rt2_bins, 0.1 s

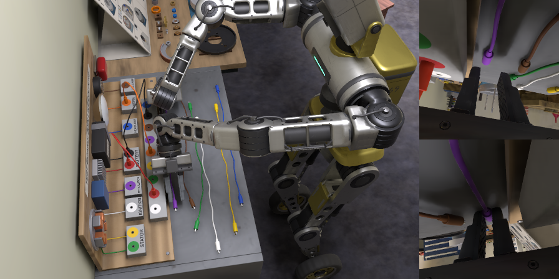R 505 -291 15, -8 -74 -67, 99 -11 0, 10. L 549 134 37, 7 74 -67, -100 9 0, 23. Base. Camera 600 775 1174, -14 -58 -81, -97 24 -1

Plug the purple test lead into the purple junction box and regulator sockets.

0 128 128 128 128 128 128 254 128 128 128 128 128 128 202 128 128 128
